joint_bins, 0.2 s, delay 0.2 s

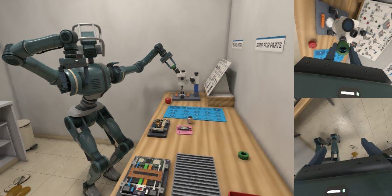R joints -2 126 28 106 -48 100 -150, 336 -343 332, 0 0 -100, 0 -100 0, 110. L joints 131 93 -93 98 -104 95 -67, 405 583 308, 55 24 -80, 73 32 60, 38. Torso joints 263. Base. Camera 1073 -823 484, -54 79 -29, 83 55 -5

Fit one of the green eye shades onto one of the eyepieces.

128 128 128 128 128 128 128 255 127 128 127 128 128 126 128 0 128 128 128 128
